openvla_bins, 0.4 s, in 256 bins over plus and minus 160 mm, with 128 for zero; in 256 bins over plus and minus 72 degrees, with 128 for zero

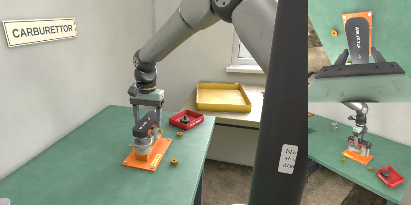R -22 71 819, 3 93 37, -94 -10 34, 72. Camera 482, -3 -93 -36

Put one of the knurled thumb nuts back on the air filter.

130 111 119 128 124 126 166
